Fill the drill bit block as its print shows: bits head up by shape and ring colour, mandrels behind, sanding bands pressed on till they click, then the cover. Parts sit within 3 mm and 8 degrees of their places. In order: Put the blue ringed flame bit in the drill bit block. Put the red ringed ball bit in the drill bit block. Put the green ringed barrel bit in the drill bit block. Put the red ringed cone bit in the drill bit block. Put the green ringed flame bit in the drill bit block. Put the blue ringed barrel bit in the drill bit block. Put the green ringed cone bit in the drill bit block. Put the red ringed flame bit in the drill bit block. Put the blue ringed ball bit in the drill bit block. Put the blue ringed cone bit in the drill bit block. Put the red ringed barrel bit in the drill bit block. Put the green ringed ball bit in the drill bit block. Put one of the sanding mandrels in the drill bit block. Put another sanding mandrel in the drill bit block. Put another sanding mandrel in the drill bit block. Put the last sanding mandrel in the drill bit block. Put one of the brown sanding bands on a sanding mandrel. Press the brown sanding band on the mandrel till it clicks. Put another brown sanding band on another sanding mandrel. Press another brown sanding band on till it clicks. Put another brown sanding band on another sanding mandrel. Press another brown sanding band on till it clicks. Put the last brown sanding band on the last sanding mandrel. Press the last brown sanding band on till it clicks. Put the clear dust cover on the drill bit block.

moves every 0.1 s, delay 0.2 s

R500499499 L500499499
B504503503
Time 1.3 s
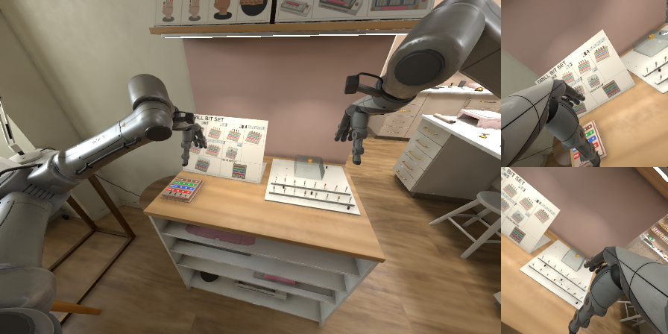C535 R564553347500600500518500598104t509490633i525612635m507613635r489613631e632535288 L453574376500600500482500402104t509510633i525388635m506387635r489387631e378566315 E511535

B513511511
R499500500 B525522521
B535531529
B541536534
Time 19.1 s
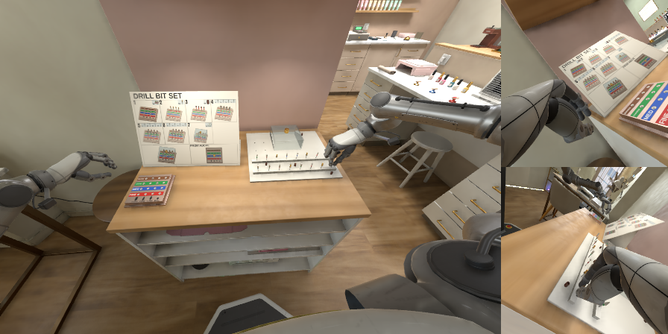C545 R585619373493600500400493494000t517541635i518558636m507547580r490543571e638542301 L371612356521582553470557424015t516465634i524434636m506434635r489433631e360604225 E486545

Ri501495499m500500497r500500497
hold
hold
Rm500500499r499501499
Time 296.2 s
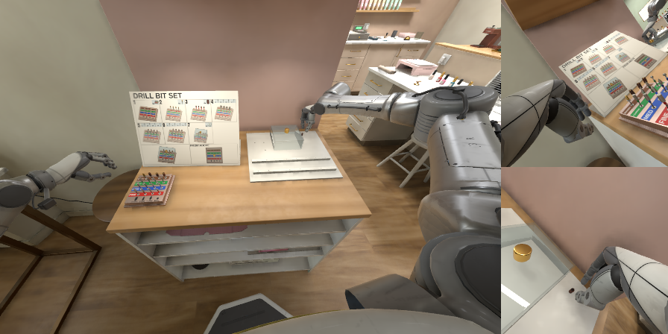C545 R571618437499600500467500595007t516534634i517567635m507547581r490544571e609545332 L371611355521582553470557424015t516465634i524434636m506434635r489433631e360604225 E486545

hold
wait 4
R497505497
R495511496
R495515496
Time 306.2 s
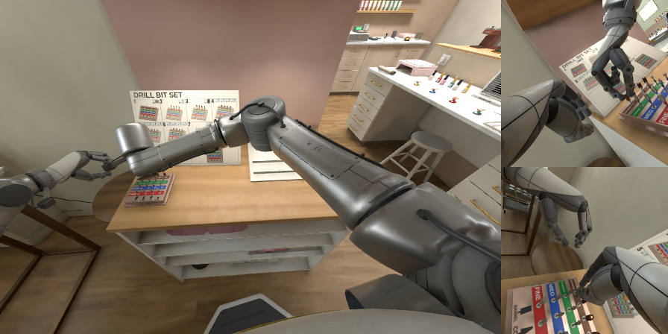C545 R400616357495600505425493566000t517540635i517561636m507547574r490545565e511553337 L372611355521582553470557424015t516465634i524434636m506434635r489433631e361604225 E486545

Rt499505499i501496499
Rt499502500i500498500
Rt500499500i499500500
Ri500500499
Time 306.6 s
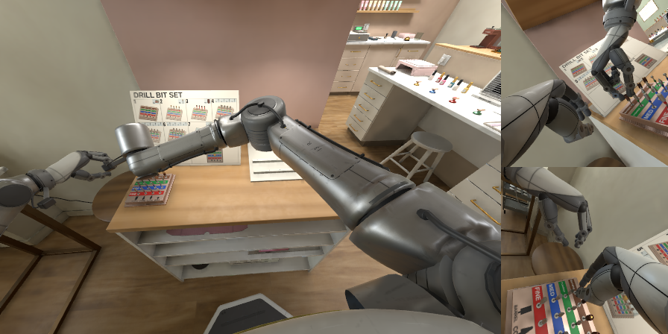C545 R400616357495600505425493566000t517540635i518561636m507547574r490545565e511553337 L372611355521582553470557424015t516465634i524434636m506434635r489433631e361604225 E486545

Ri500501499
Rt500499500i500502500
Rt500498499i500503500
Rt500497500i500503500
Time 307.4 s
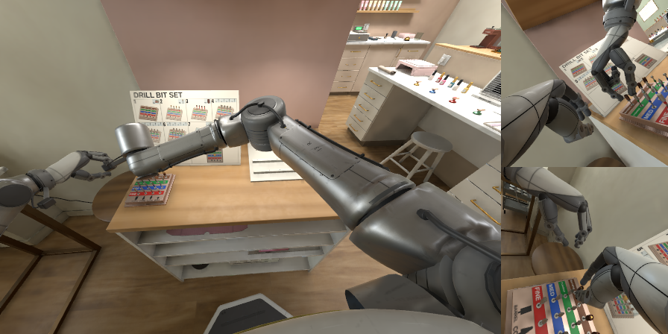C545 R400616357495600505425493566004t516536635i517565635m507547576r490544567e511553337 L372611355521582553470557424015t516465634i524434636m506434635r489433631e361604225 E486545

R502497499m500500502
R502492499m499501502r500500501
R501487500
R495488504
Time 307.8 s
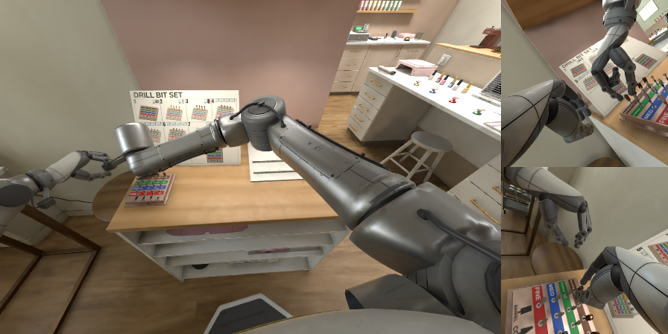C545 R400615357495600505425493566004t516536634i517565635m507547579r490543571e512553338 L372611355521582553470557424015t516465634i524434636m506434635r489433631e361604225 E486545

R490492508
R491497506
hold
R501501500
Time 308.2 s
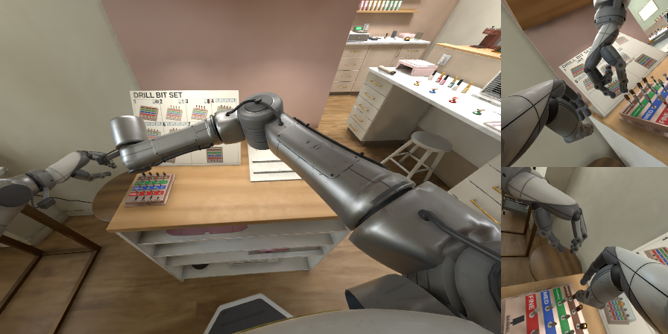C545 R397612359495600504425493566004t516536634i517565635m506547580r490543571e508551336 L372611355521582553470557424015t516465634i524434636m506434635r489433631e361604225 E486545

R502503500
R502505499
R501506499
R501508499
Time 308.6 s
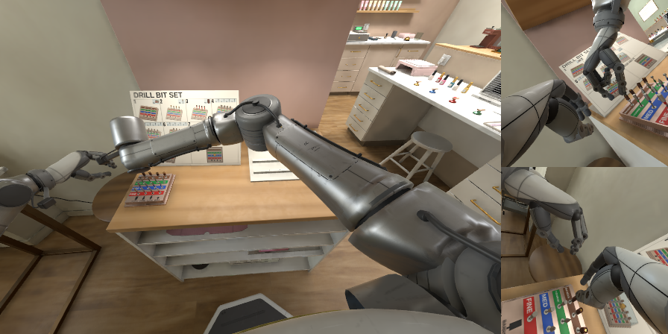C545 R397613359495600505425493566004t516536634i517565635m506547580r490543571e508552336 L372611355521582553470557424015t516465634i524434636m506434635r489433631e361604225 E486545

R502510499
R502510500
hold
R501505500t499495502
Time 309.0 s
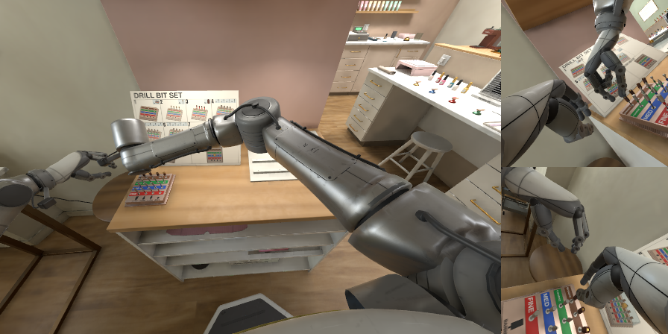C545 R396614360494600505425493566001t517540633i517565635m506547580r490543571e507553336 L372611356521582554470557424015t516465634i524434636m506434635r489433631e360604226 E486545

R501502500t499494502
R501498500t499494502e498496499
R502495499t499494502
R502494499
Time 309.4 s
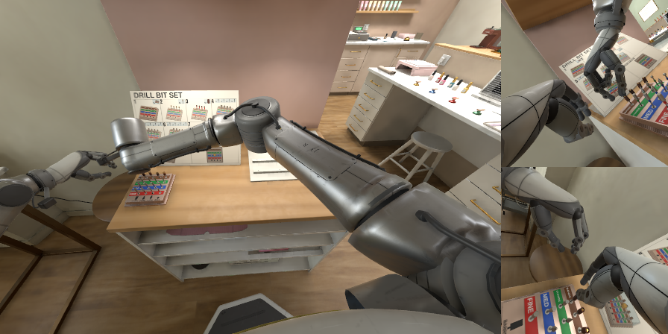C545 R397614360495600504425493566003t516537634i517565635m506547580r490543571e508553336 L372612356521582553470557424015t516465634i524434636m506434635r489433631e361604225 E486545

Rt500501500
hold
Rt501503499
R502498499t500501499
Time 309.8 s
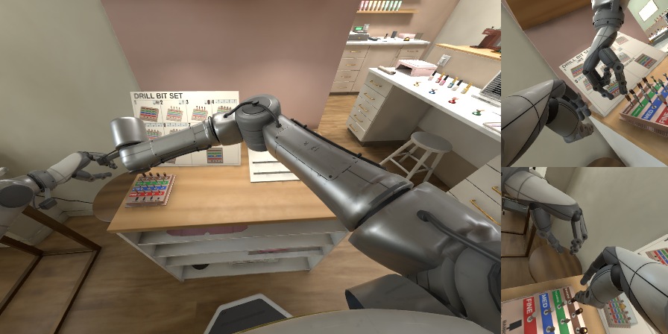C545 R397613359495600505425493566005t516535635i517565635m506547580r490543571e508552336 L372612355521582553470557424015t516465634i524434636m506434635r489433631e361604225 E486545

R502490499t500497499i499504500
R503480499t499493500i499507500
R515474501t498491500i499509500
R531475504
R547484508e542486519
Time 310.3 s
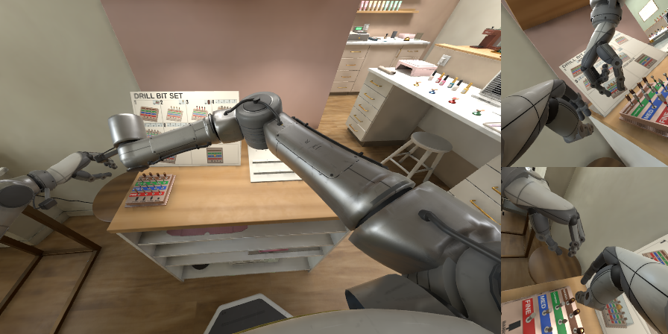C545 R397608359495600505425493566012t515531634i517570635m506548580r490543571e511548337 L372612355521582553470557424015t516465634i524434636m506434635r489433631e361604225 E486545

R555493509i500502500
R559499509
R560500509
R559500509e553496510
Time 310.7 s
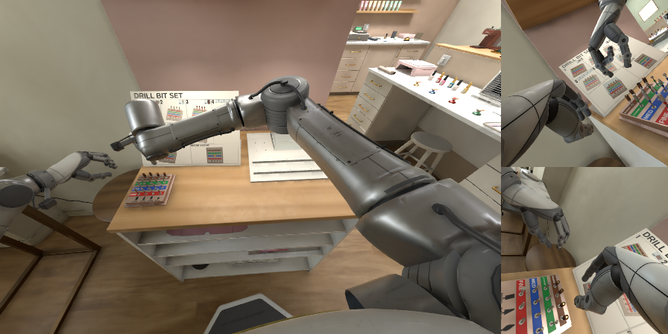C545 R416602363494600505425492566019t515526634i517575635m506548580r490543571e531544345 L372611355521582554470557424015t516465634i524434636m506434635r489433631e361604225 E486545

R559500509
R560500509
R560500509
R560500510499500499500
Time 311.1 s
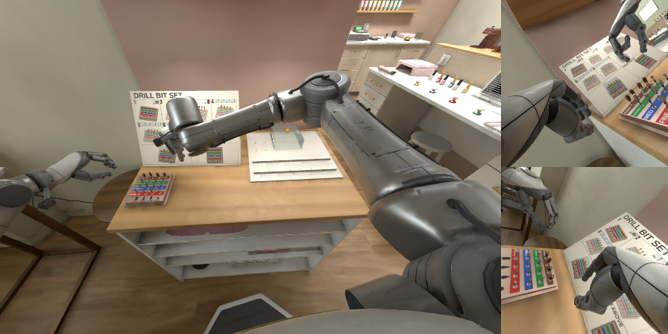C545 R440602367494600505425492566019t514526634i517576635m506548580r490543571e555543348 L372611355521582554470557424015t516465634i524434636m506434635r489433631e361604225 E486545

R560500509e553492493
R559500509
R559500509499500499500
R559500511
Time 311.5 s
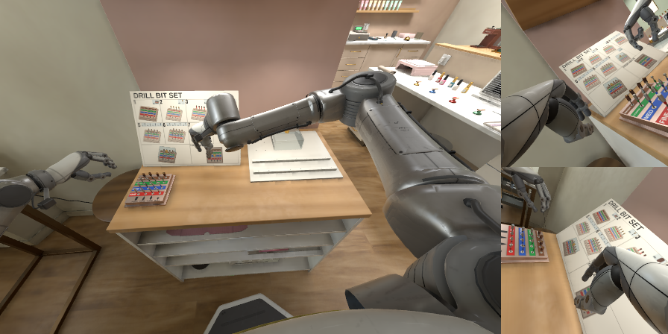C545 R463602371494600505425492566019t514526634i517576635m506548580r490543571e577541346 L372611355521582554470557424015t516465634i524434636m506434635r489433631e360604225 E486545

R558499512
R557500516e544489480
R556500520
R554499525
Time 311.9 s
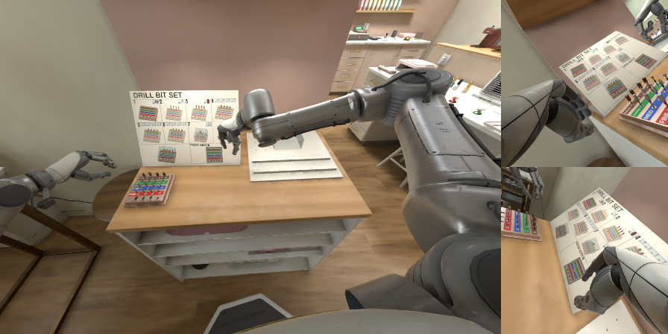C545 R487602376495600504425493566019t514526634i517576635m506548580r490543571e598538338 L372611355521582554470557424015t516465634i524434636m506434635r489433631e360604225 E486545

R551500528499500499500
R548500533
R545499537
R543499539e506491494
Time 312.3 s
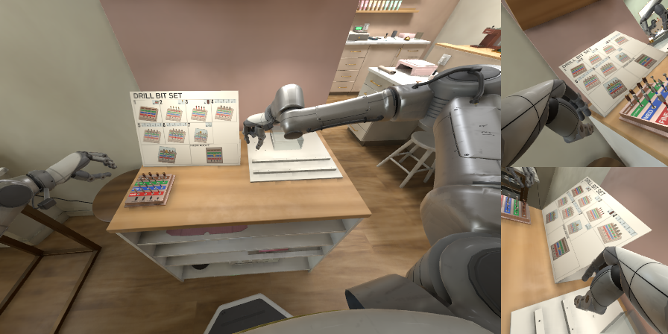C545 R508602387495600503425494566019t514526634i517576635m506548580r490543571e610535331 L371611355521582554470557424015t516465634i524434636m506434635r489433631e360604225 E486545

R542499540
R542498540
R541499540
R540499539
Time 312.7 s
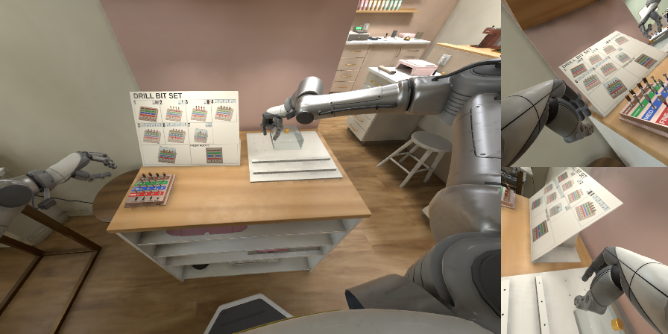C545 R526603403495600503425494566019t514526634i517576635m506548580r490543571e612532328 L371612355521582553470557424015t516465634i524434636m506434635r489433631e360604225 E486545

R538500537
R531499529
R522499520
R512499510
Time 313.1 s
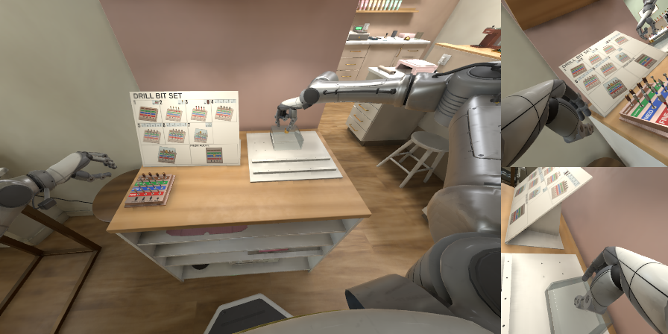C545 R542603419495600503425494566019t514526634i517576635m506548580r490543571e611536330 L371612355521582553470557424015t516465634i524434636m506434635r489433631e360604225 E486545

hold
hold
hold
hold
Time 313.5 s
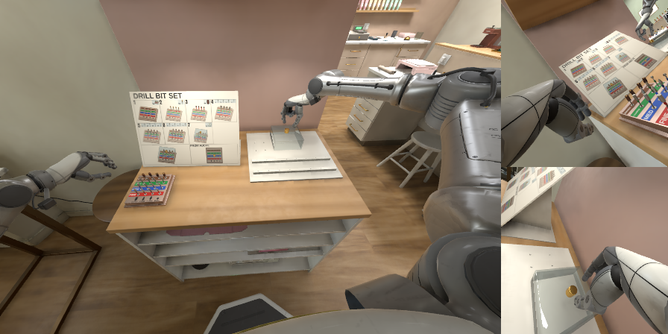C545 R546603423495600503425494566019t514526634i517576635m506548580r490543571e610537331 L371612355521582553470557424015t516465634i524434636m506434635r489433631e360604225 E486545

hold
R500499499e496499503
R499499499e495499504
Re496500503
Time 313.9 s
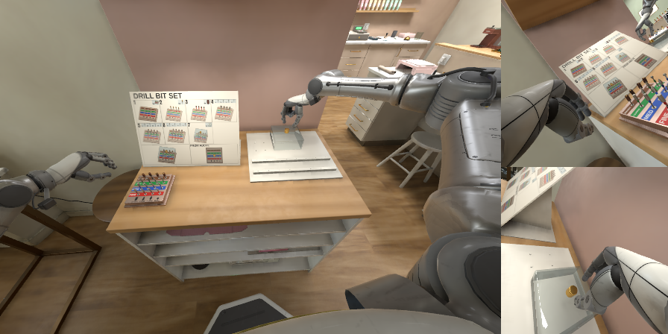C545 R546603423496600503425495566019t514526634i517576635m506548580r490543571e610536331 L371612355521582553470557424015t516465634i524434636m506434635r489433631e360604225 E486545

hold
hold
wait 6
R499506497
R497514495
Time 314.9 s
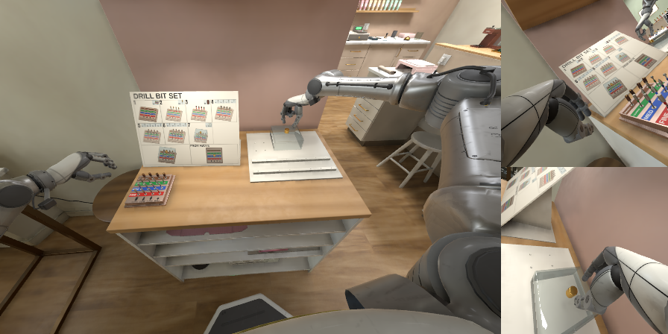C545 R546603423496600503425495566019t514526634i517576635m506548580r490543571e610536331 L371612355521582553470557424015t516465634i524434636m506434635r489433631e360604225 E486545

R497518496
R499516498
R500510498
hold
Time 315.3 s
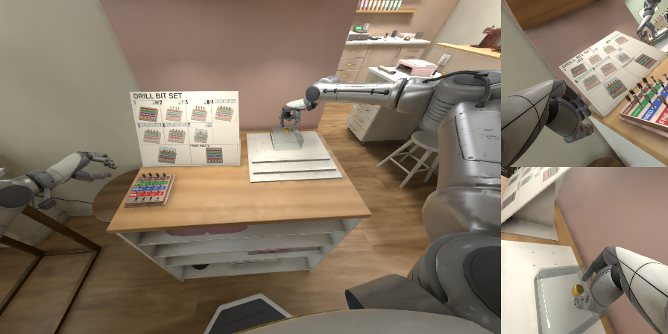C545 R545609422496600503425495566019t514526634i517576635m506548580r490543571e610539331 L371612355521582553470557424015t516465634i524434636m506434635r489433631e360604225 E486545

hold
hold
Rt500503500i499498500
Rt501506500i500495500
Ri500495500
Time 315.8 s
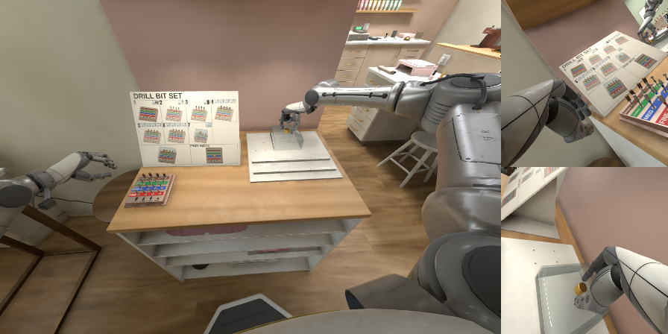C545 R545610422496600503425494566019t515526634i517576635m506548580r490543571e610539331 L371612355521582553470557424015t516465634i524434636m506434635r489433631e360604225 E486545

Rt501505500i500495500
Rt501504500i500495500
Rt500501500i500495500
Rt500499500i500494500
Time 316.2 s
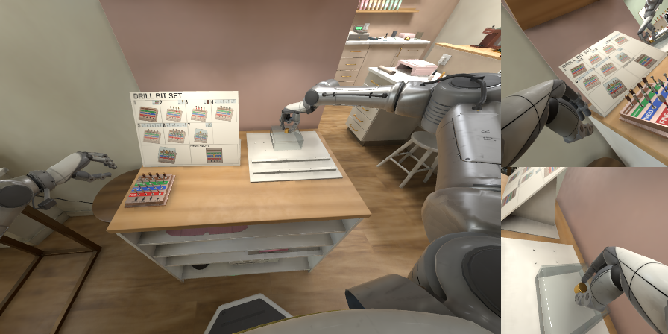C545 R545610422496600503425495566010t515532634i517570636m506547580r490543571e610539331 L371612355521582553470557424015t516465634i524434636m506434635r489433631e360604225 E486545

Rt500503499i500497499
R500500499t501509498i501493498m500500499r500500499
Rt502515496i502489496m500500496r500500497
Rt501516495i502487495
Rt501516495i502486495m500500497r500500497
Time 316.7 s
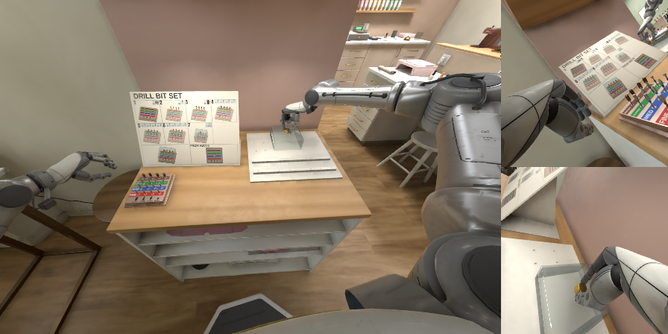C545 R545610422496600503425495566008t516533634i517566636m506548579r490543571e610539331 L371612355521582553470557424015t516465634i524434636m506434635r489433631e360604225 E486545

Rt501515496m500500497r500500497
Rt501515496m500500497r500500497
Rt501515496m500500497r500500497
R501498499t501515496m500500497r500501497
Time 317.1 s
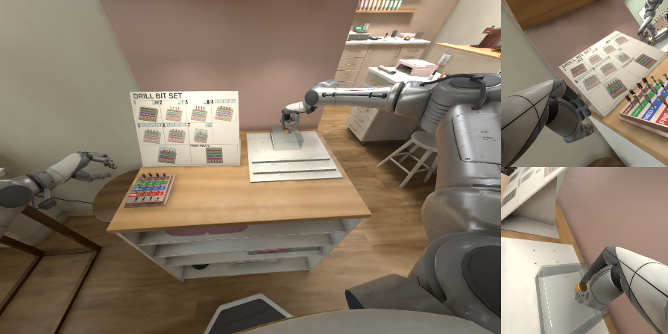C545 R545610422496600503425495566007t516534634i517566635m507548574r490544566e610539331 L371612355521582553470557424015t516465634i524434636m506434635r489433631e360604225 E486545

R501491499t501515496m500500497r500501497
R500483499t501515496m500500497r500501497
R498471496t501515496m500500497e499487499
R496464490t501515496m500501497r499501499e501482497
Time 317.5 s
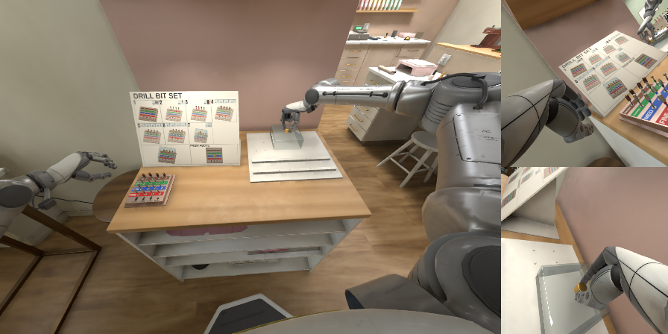C545 R545607422496600503425495566007t516534634i517566635m507548571r490545562e610538331 L371612355521582553470557424015t516465634i524434636m506434635r489433631e360604225 E486545

R490468477t501515496r499502499e507480491
R483479465t501515495
R478490457t501515495
R477496455t501515495
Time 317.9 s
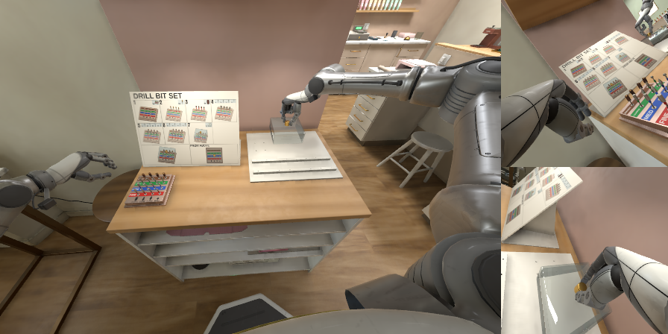C545 R540596414496600504425494566007t516534634i517566635m507549568r489547560e614530326 L371612355521582553470557424015t516465634i524434636m506434635r489433631e360604225 E486545

R477499454t501515496
R477499454t501515496
R477499454t501515496
R477500454t501515495
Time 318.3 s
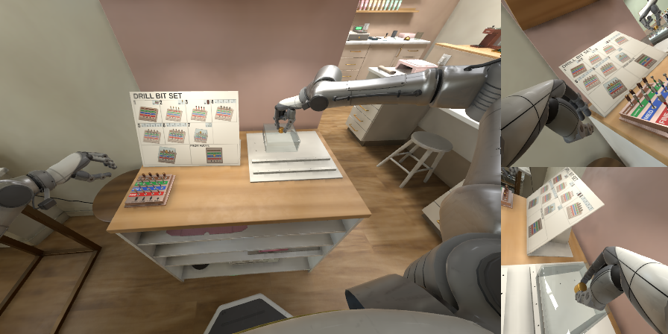C545 R531595396496600504425494566007t516534634i517566635m507549568r489547560e619527321 L371612355521582553470557424015t516465634i524434636m506434635r489433631e360604225 E486545

R477499454t501515495
R476499455t501515495
R474499457t501515496e495501505
R470500459499499500500t501515496
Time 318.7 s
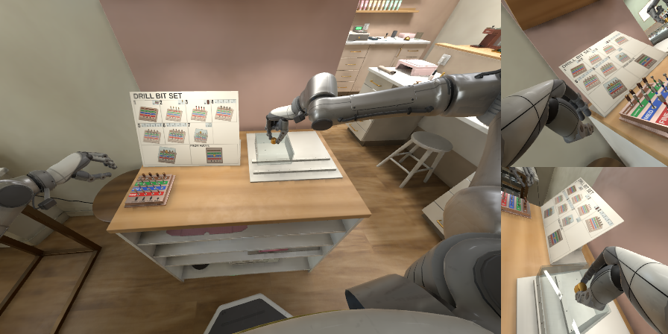C545 R521595377496600504425494566007t516534634i517566635m507549568r489547560e621529320 L371612355521582553470557424015t516465634i524434636m506434635r489433631e360604225 E486545

R466500462t501515496
R462500467t501515495
R458499473t501515495
R455499479t501515495e461507529
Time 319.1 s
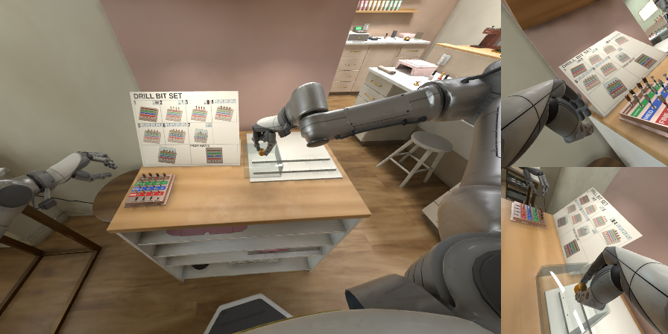C545 R507595362496600504425495566007t516534634i517566635m507549568r489547560e615531326 L371612355521582553470557424015t516465634i524434636m506434635r489433631e360604225 E486545

R453498485t500515496e456503528
R451498489t500515496e453503527
R450499491t500515496e451504525
R451498493t500515495
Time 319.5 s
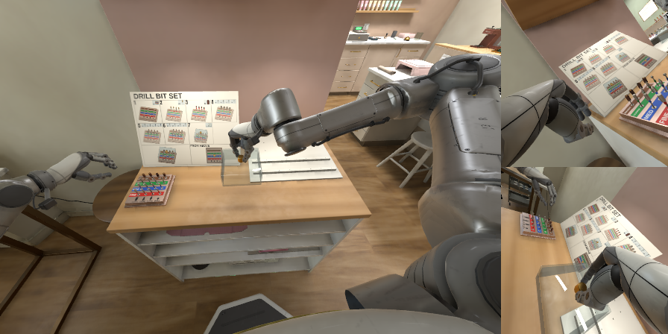C545 R488595355496600503425495566007t516534634i517566635m507549568r489547560e598532337 L372612355521582553470557424015t516465634i524434636m506434635r489433631e360604225 E486545

R451499493t500515495
R451498493t500515495
R451498494t500515496e449504512
R452498494t500515496e448501508
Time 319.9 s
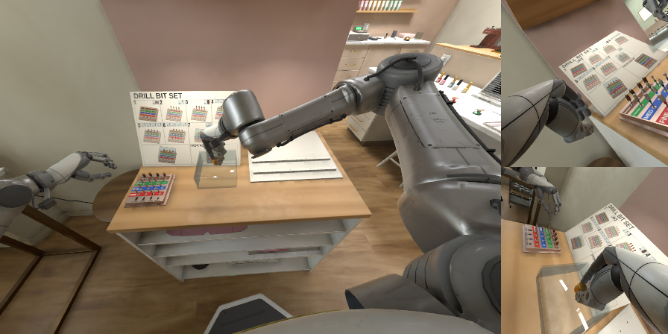C545 R467595353497600503425496566007t516534634i517566635m507549568r489547560e577534345 L372612355521582553470557424015t516465634i524434636m506434635r489433631e361604225 E486545

R452499494t500515496e448501505
R452499493t500515495
R451498493t500515495
R451498494t500515495
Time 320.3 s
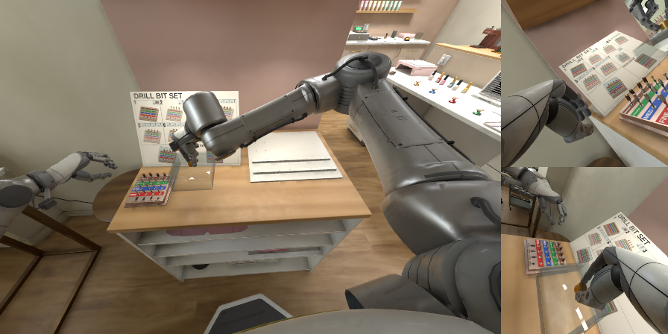C545 R446595350497600503425496566007t516534634i517566635m507549568r489547560e556534347 L372612355521582553470557424015t516465634i524434636m506434635r489433631e361604225 E486545

R451498494t500515496e452504495
R452498494t500515496e453502492
R452498494t500515496e452502489
R453499494t500515495e453505487
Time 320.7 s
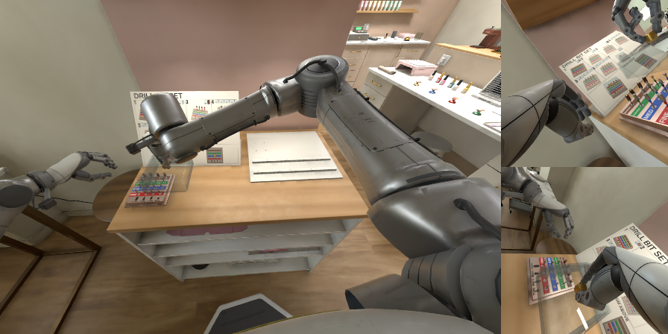C545 R426596348497600503425496566007t516534634i517566635m507549568r489547560e535535345 L372612355521582553470557424015t516465634i524434636m506434635r489433631e361604225 E486545

R462506495t500515495e460510488
R473513497t500515495e472514491
R487517499t500515495e484514495
R497516500t500515496
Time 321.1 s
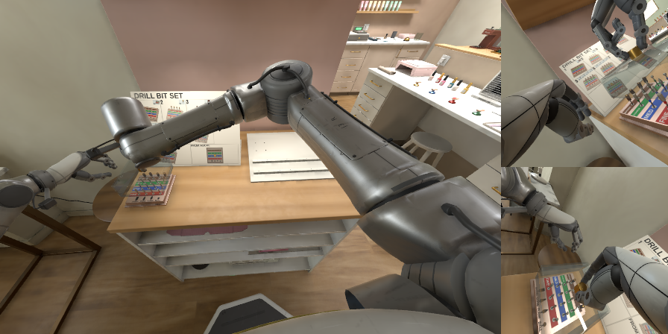C545 R409599346497600503425496566007t516534634i517566635m507549568r489547560e519538341 L372612355521582553470557424015t516465634i524434636m506434635r489433631e361604225 E486545

R502509500t500515496
Rt500515496
Rt500515495
Rt500515495
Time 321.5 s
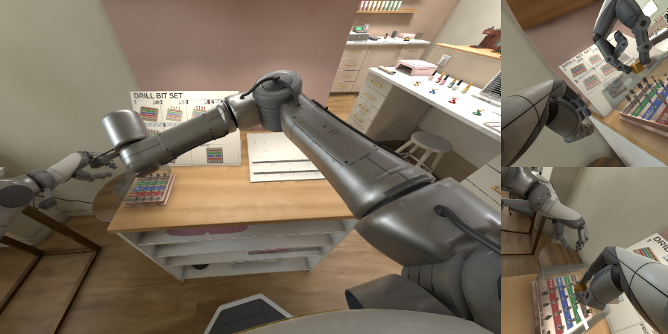C545 R408603346496600503425495566007t516534634i517566635m507549568r489547560e518541340 L372612355521582553470557424015t516465634i524434636m506434635r489433631e361604225 E486545

Rt500515495
Rt500515495
R502498500t500515496
Rt500515496
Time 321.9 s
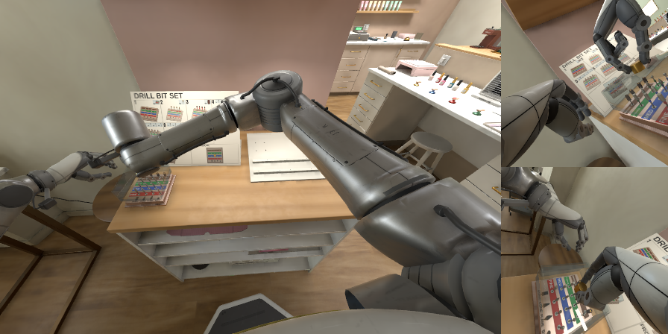C545 R408603346496600503425495566007t516534634i517566635m507549568r489547560e518541340 L372612355521582553470557424015t516465634i524434636m506434635r489433631e361604225 E486545

Rt500515496
R502498499t500515495
Rt500515495
Rt500515495
